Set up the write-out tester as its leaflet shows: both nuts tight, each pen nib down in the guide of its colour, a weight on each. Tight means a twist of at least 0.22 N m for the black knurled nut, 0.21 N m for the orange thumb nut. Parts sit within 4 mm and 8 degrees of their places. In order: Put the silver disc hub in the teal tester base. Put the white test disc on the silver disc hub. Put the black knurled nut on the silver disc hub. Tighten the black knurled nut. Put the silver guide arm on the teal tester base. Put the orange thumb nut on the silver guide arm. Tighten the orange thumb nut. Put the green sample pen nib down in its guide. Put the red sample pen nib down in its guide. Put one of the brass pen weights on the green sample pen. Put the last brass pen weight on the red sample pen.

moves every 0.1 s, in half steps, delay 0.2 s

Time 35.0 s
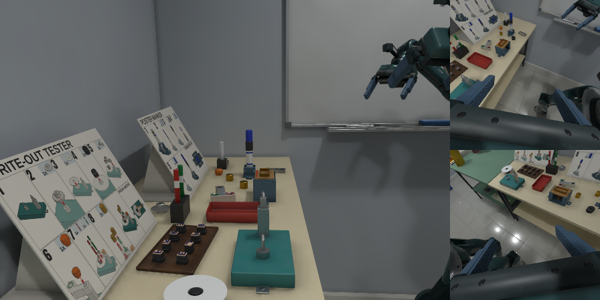C512 R628524550443565450437504577110e715537567 L599509438486560578599506514110e628528345

hold
B504498505
B514493517
B527487532
B539481547
B549477558
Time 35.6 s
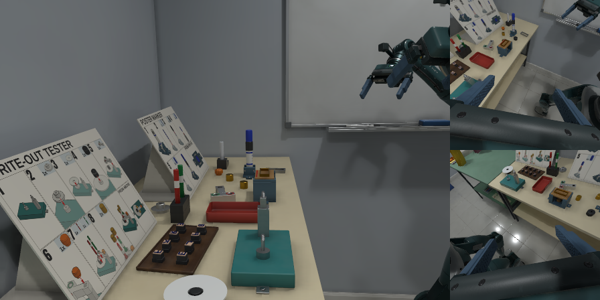C512 R622524550444565449434503575110e711538569 L597509437483560578598506517110e628528345

B554475563
B553475563
B549477559
B542481550
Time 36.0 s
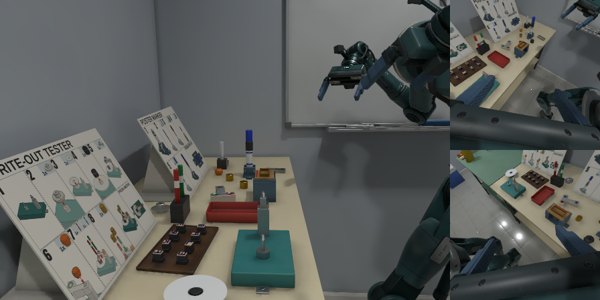C512 R587524550454565440422504563110e674537583 L581509435470560574594506533110e628528348

B531486537
B517492522
hold
B500500500
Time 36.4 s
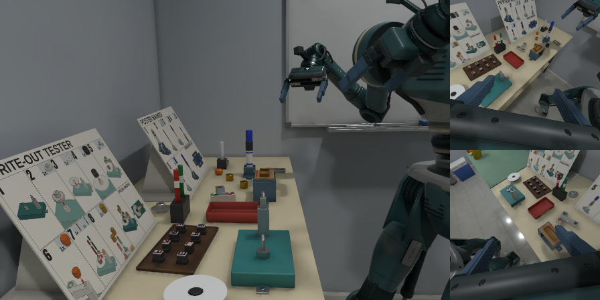C512 R561525546463566434415504552110e638537590 L569509431461561570589505545110e628528352

B500500500
B502498503
B504498504
B505497505
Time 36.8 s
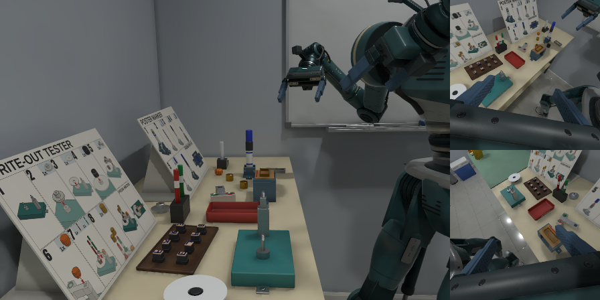C512 R559524545463565434414504551110e635537591 L570509430460560569588506546110e628528352

B505497506
B506497507
B506497508
B507496508
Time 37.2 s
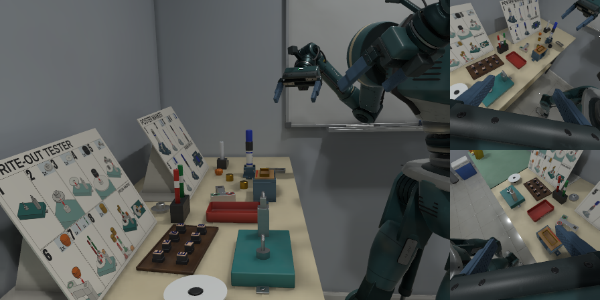C512 R556524544465565433413504550110e631537591 L568509429459560568588506548110e628528352

B507496509
B508496510
B509496510
B509495511
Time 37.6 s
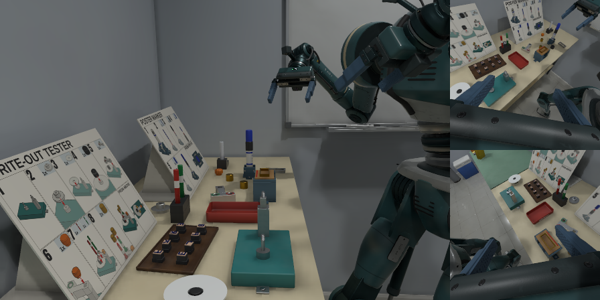C512 R551524543466565432412504548110e626537592 L566509428457560567586506550110e628528353

B509495511
B509495511
B510495511
B510495512
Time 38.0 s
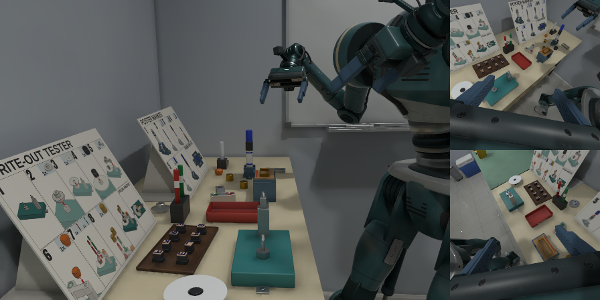C512 R545524541468565431411504545110e618537592 L564509427455560566585506552110e628528353

B510495512
B509495512
B509495512
B509496512
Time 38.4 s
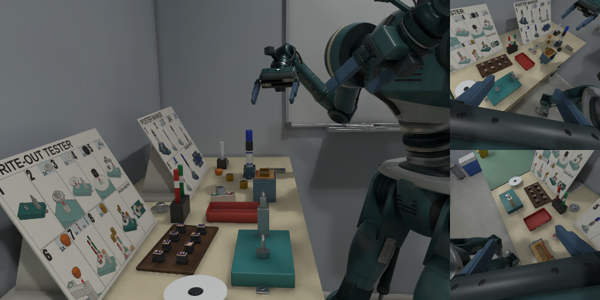C512 R538524539471565430409504542110e609537592 L560509425453560564583506556110e628528354

B510496511
B509495510
B508495510
B508496510
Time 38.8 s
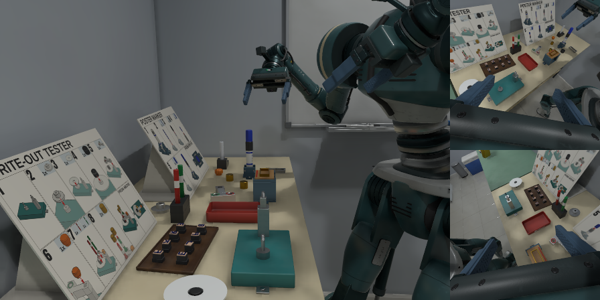C512 R531524536473566429408504538110e601537592 L558509424451560563581506559110e628528355

B508496509
B507497508
B506497508
B505497507
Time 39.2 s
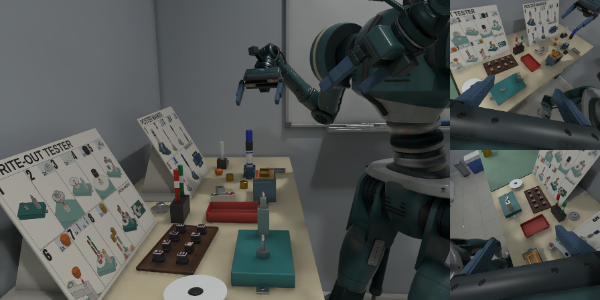C512 R527524534475566429407504536110e594537592 L556509422449560561579506561110e627528355

B505497506
B504498505
B503498504
B502499503
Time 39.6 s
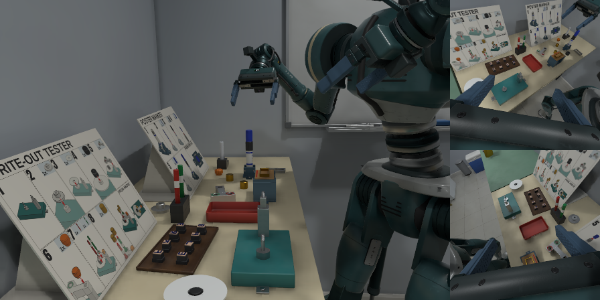C512 R522524532477565428406504534110e589537592 L554509421448560560578506562110e627528356

B502499502
hold
hold
hold
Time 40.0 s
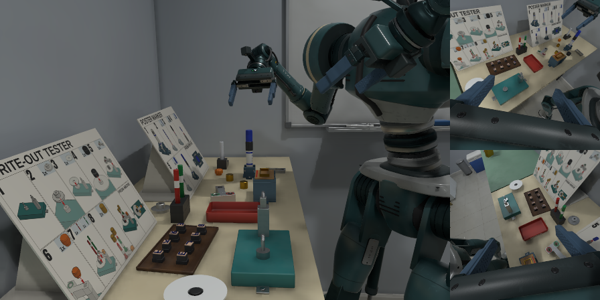C512 R521524532477565428406504533110e587537591 L554509421447560560577506563110e627528356

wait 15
E499500
E486507
E459519
E425535
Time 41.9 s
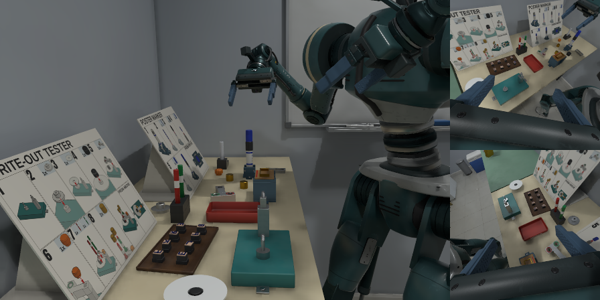C512 R521524532477565428406504533110e586537591 L554509421447560560577506563110e627528356

E398547
E388552
E399548
E428534
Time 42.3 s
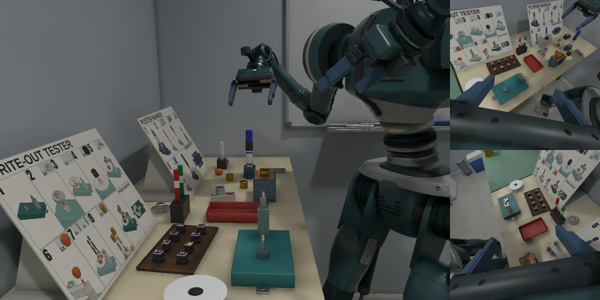C512 R521524532477565428406504533110e586537591 L554509421447560560577506563110e627528356

hold
hold
hold
hold
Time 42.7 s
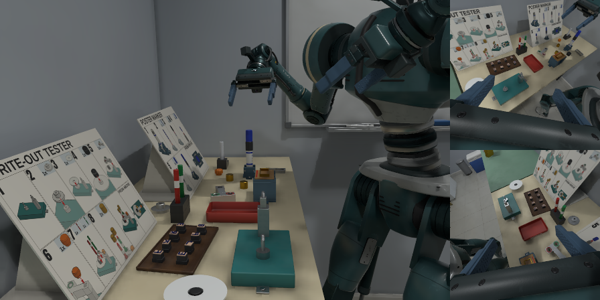C512 R521524532477565428406504533110e586537591 L554509421447560560577506563110e627528356

hold
hold
R496504501500498500466
R480520503502490501500
R461538507504482501500
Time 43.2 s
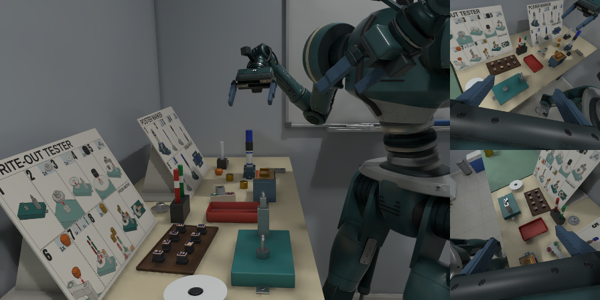C512 R521524532477565428406504533110e586537591 L554509421447560560577506563110e627528356

R441554510507474503500
R430564508507470504500
R425572503512470506500
R423576497514470509500
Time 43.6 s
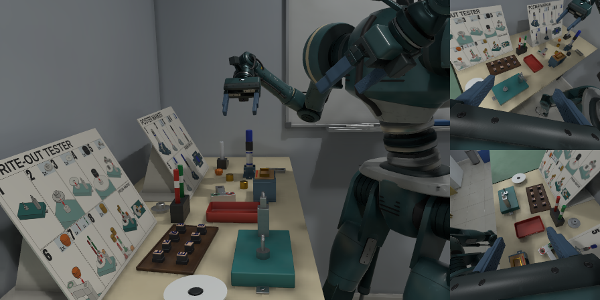C512 R511534533488568427402502518076e581535593 L554509421447560560577506563110e627528356

R423572487519474510500
R424570481523480511500
R429560477523486511500
R435550476523488511500
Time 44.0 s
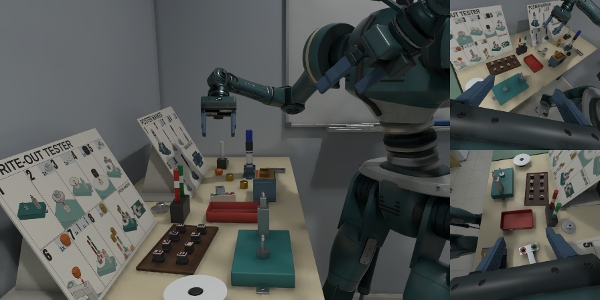C512 R495550531499575434400496497076e565528596 L554509421447560560577506563110e627528356

R441542477521492510500
R448536481519494510500
R460526487516496507500
R477512491
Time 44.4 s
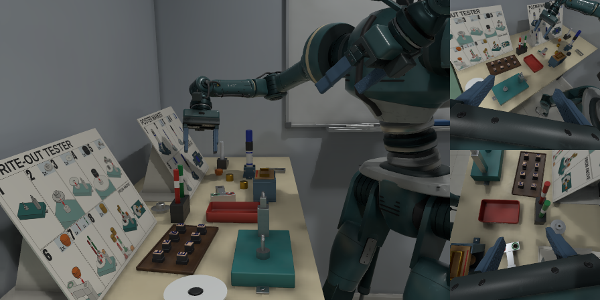C512 R484560527499584446401491487076e548515596 L554509421447560560577506563110e627528356

hold
R500500500500500502500
hold
R493494496502500501474
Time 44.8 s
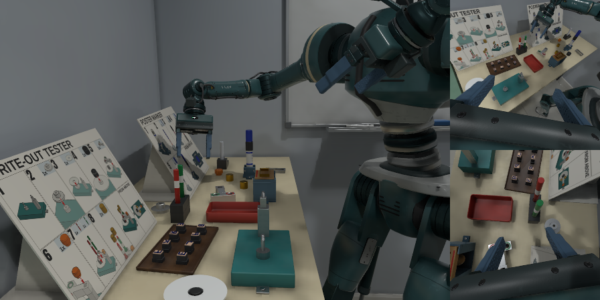C512 R478563525498588452402489485076e542515593 L554509421447560560577506563110e627528356

R473482490508500500500
R451474483514498499500
R433470475520496499500e425544423
R430484471525494500500e420536412
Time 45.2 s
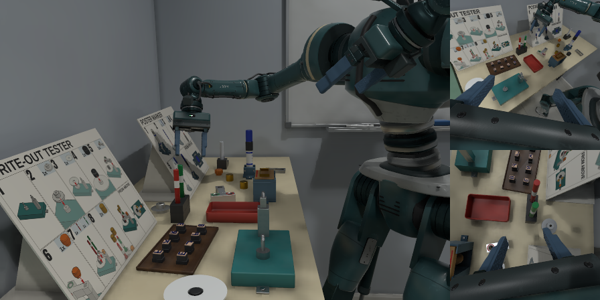C512 R475561524497590456402489484062e540516591 L554509421447560560577506563110e627528356

R439528475527494500500
R451572485529496500500
R463596490529496500500
R470600495527496500500
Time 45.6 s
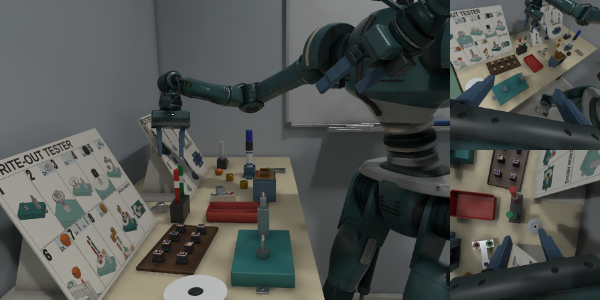C512 R462560519499595470403492479050e525523575 L554509421447560560577506563110e627528356

R476600495525496500500
R479592497523496501500
R483578498519496502500
R489556498515496503500
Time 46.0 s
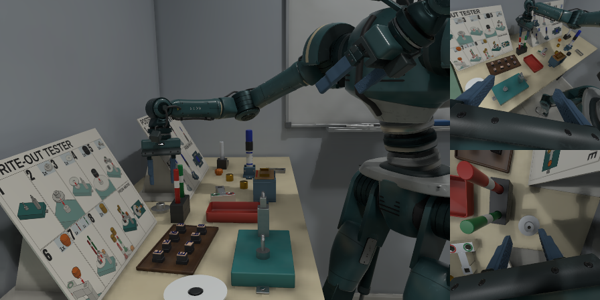C512 R455580517501599489403498475050e519528562 L554509421447560560577506563110e627528356

R496530501
hold
hold
hold
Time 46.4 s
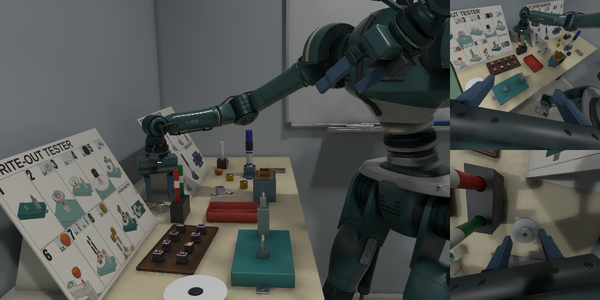C512 R453592516500600500404500472050e517531555 L554509421447560560577506563110e627528356

R500512500
R500524502500502498500
R500530502
R500526500
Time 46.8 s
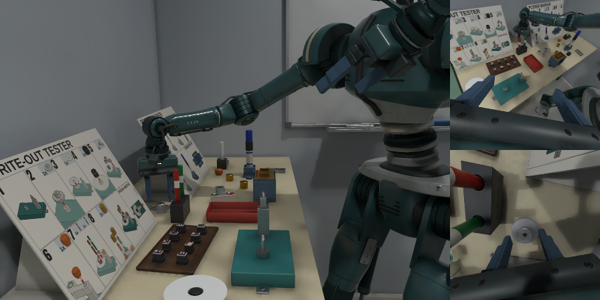C512 R453593517500600500404500472050e517531555 L554509421447560560577506563110e627528356

R502516500
hold
hold
hold
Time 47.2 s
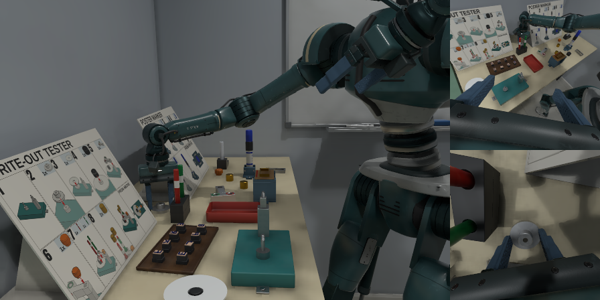C512 R453598517501600500404500472050e517533554 L554509421447560560577506563110e627528356

R500498500500500500460
R500500500500500500460
R500500500500500500460
R500500498500500500464
hold
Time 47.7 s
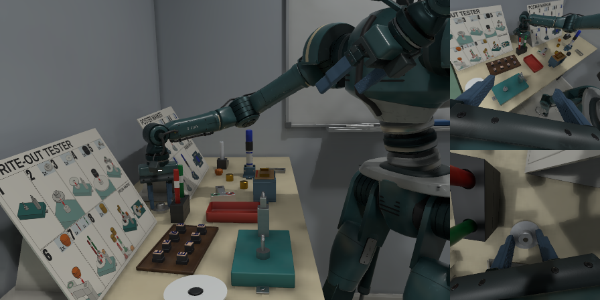C512 R453598517500600500404500472040e518533554 L554509421447560560577506563110e627528356

hold
R500486500
R500460500e500494508
R498434499
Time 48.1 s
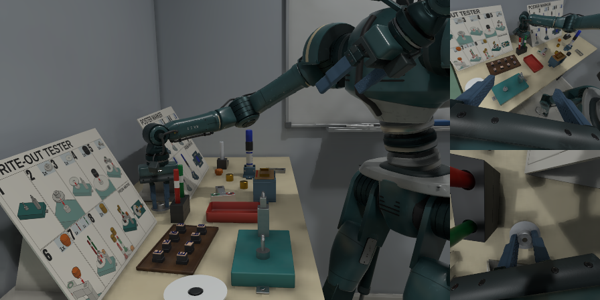C512 R453598517500600500404500473025e517533554 L554509421447560560577506563110e627528356

R498418490
R498408482
R497400478500502500500
R498396476
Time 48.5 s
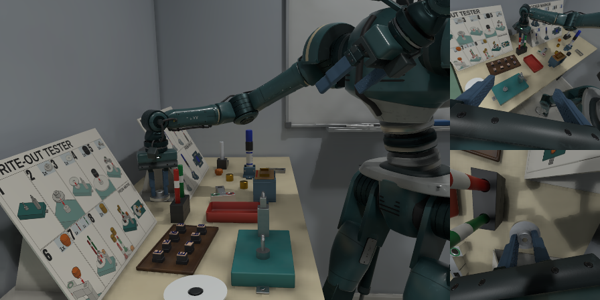C512 R453586516500600500404500473025e516530556 L554509421447560560577506563110e627528356

R500394471500502500500
R504396464500502500500
R510402457500504498500e473450482
R520412446e472438486
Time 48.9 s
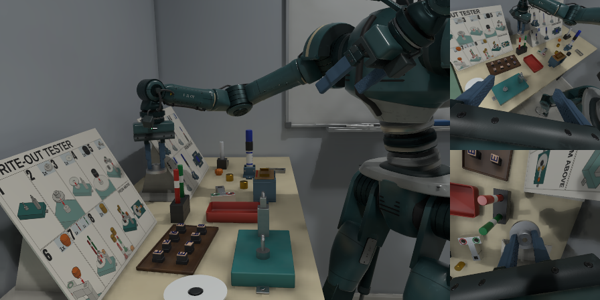C512 R452564511500600500403500474025e512522554 L554509421447560560577506563110e627528356

R532424435500502500500e476440487
R544442422500502500500e481450482
R552462416e485458479
R562478412500502500500e486462475
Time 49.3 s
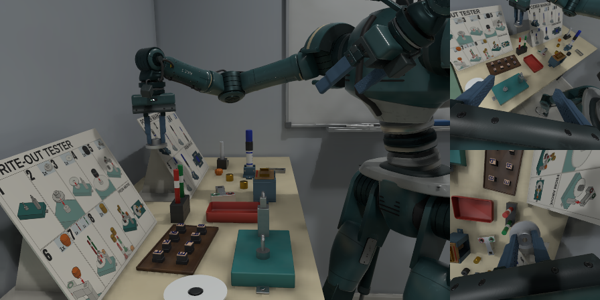C512 R455547501500600500403500476025e507511551 L554509421447560560577506563110e627528356

R564488413500504500500e487462472
R566496415e488470466
R569502416498502499500e490488457
R569508416498502499500e493504452
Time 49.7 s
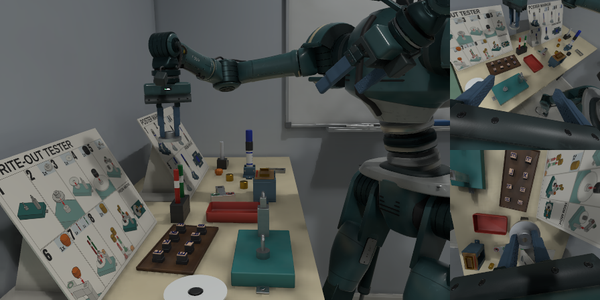C512 R469539481500600500402500478025e504502546 L554509421447560560577506563110e627528356

R569516418500502498500e493492450
R571526424500502500500
R570536430500504500500
R571550434
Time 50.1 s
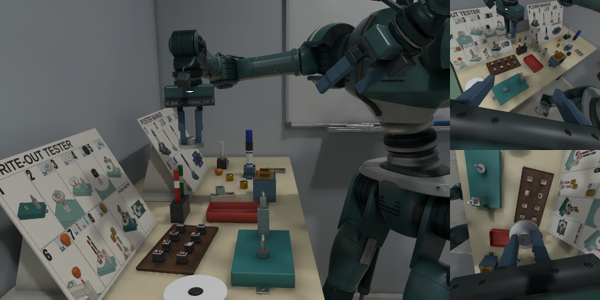C512 R484541464500600500402500480025e502500535 L554509421447560560577506563110e627528356

R568560439500502500500
R565566446500502500500
R562572451498504500500
R559576455
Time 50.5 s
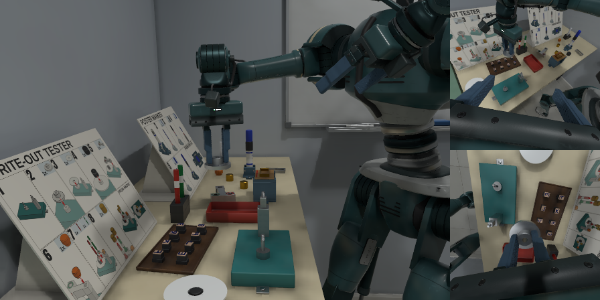C512 R499551450500600500402500482025e502505524 L554509421447560560577506563110e627528356

R558578460
R550570466500502500500
R539558474
R525536484
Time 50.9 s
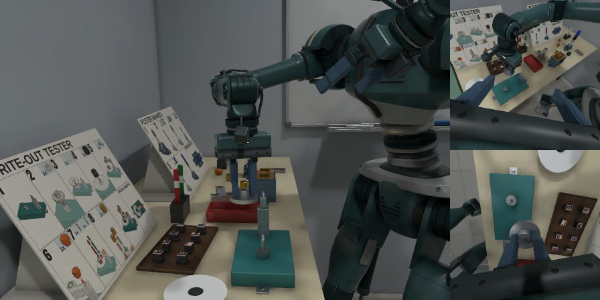C512 R513567440500600500401500484025e505513515 L554509421447560560577506563110e627528356

R511516493
hold
hold
R500502490
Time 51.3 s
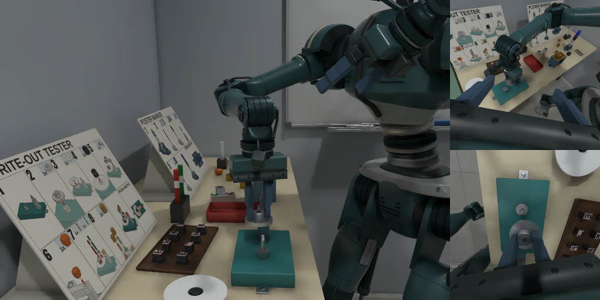C512 R519576436500600500401500484025e508518511 L554509421447560560577506563110e627528356

R501504479
R504506472
R504506472
R502506473
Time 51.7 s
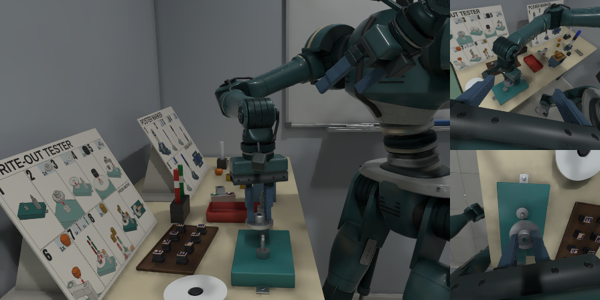C512 R519576434500600500401500484025e508518509 L554509421447560560577506563110e627528356

R502506475
R502504481
R501504487
R501504494
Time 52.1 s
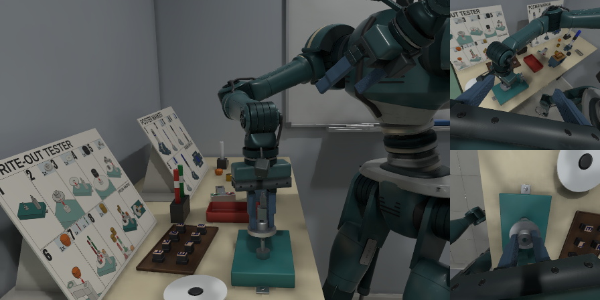C512 R519578428500600500401500484025e510518503 L554509421447560560577506563110e627528356

R501508498
R500510500
R500512500
R500518500
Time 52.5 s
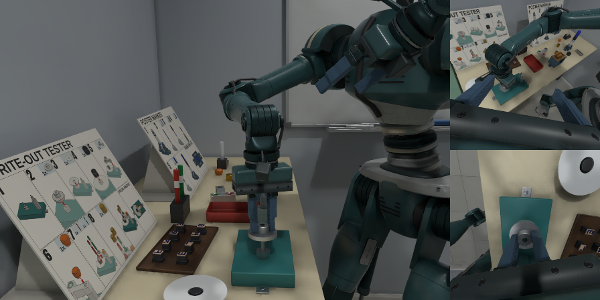C512 R520579426500600500401500484025e511519501 L554509421447560560577506563110e627528356

R500526500
R500528500
R500528500
R500520500
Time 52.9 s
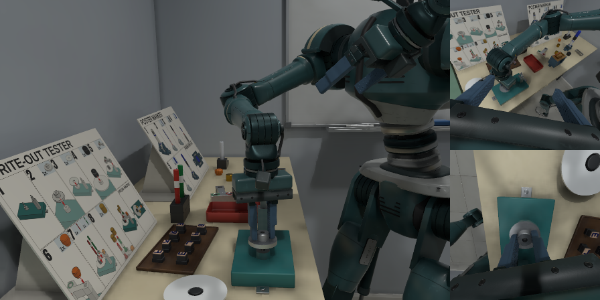C512 R520584426500600500401500484025e512521501 L554509421447560560577506563110e627528356

R500512500
hold
hold
R500504500500502500500
hold
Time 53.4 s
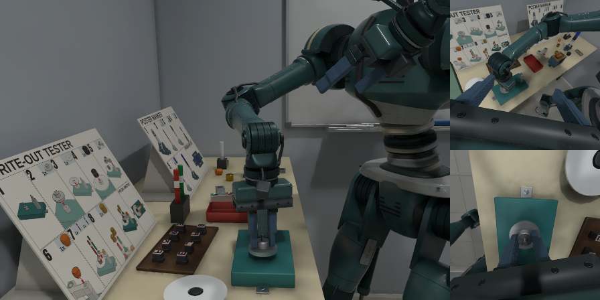C512 R520587426500600499401500484025e513522501 L554509421447560560577506563110e627528356

hold
R500504500500500500515
hold
hold
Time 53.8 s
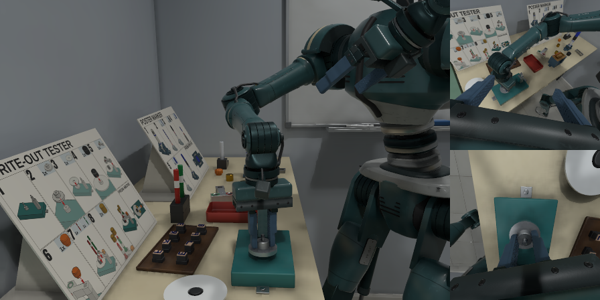C512 R520587426500600499401500485025e513522501 L554509421447560560577506563110e627528356

hold
R498496500
R498474500
R498448499498500500540
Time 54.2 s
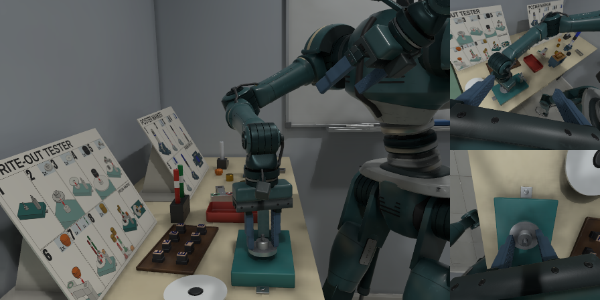C512 R520588426500600499401500485040e513523501 L554509421447560560577506563110e627528356

R486440491492506500540
R471446482484512502540
R457456473476518503540
R451468466472520502540
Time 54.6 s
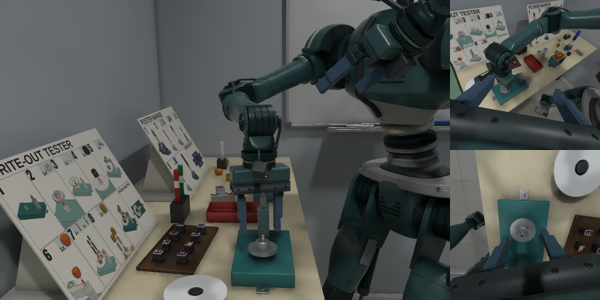C512 R517578425500600495401499488062e511519502 L554509421447560560577506563110e627528356

R444478464470522503534
R445490466470522505500
R448510469468522505500
R454530472468522503500
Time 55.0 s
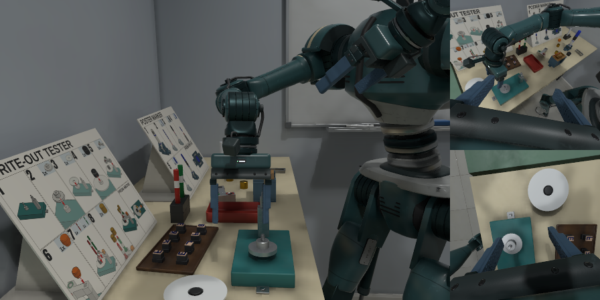C512 R507571418495597475400496503089e509517506 L554509421447560560577506563110e627528356

R459542475468522503500
R466548477470522505500
R469552481470522505500
R471552482470522505500
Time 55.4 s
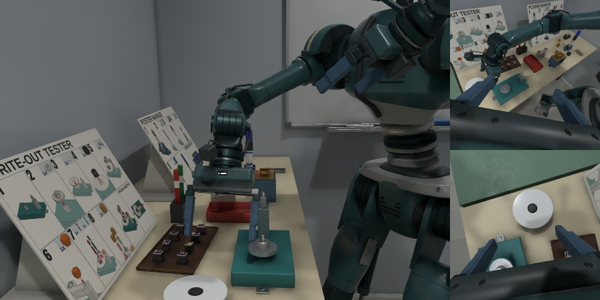C512 R498576412489590458402496518110e510523511 L554509421447560560577506563110e627528356

R476544485476518503500
R483532490482512502500
R492518494490506502500
hold
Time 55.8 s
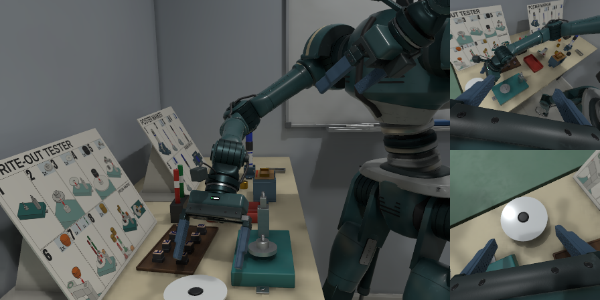C512 R492587408478579442406499534110e514532514 L554509421447560560577506563110e627528356

R500500500
hold
R500502498
R500514490500502500500
R499526480
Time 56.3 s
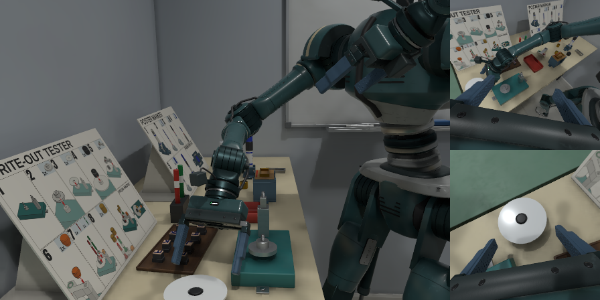C512 R491589408477577440407500536110e515535514 L554509421447560560577506563110e627528356

R497532476
R492528475
R490522476
R490514476
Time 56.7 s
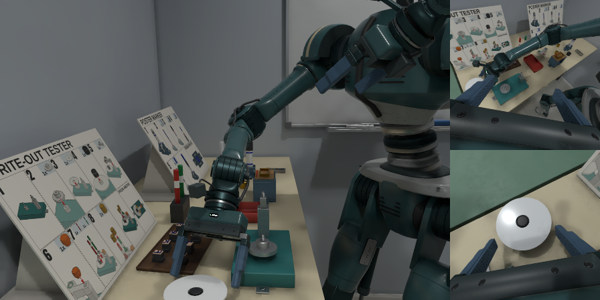C512 R491593404476577440407500537110e517536509 L554509421447560560577506563110e627528356

R490506476
R491500478
R494498485
R499500494
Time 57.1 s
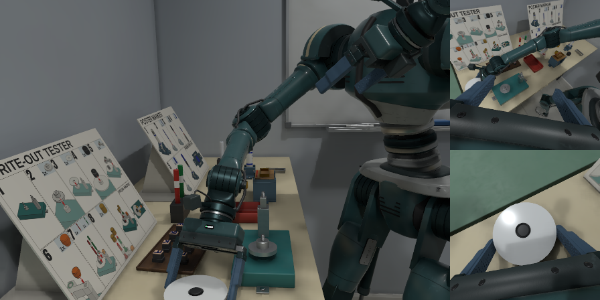C512 R489597399476577440407500537110e520536502 L554509421447560560577506563110e627528356

hold
hold
R500500500500500500460
R500500500500500500460
R500500500500500500490
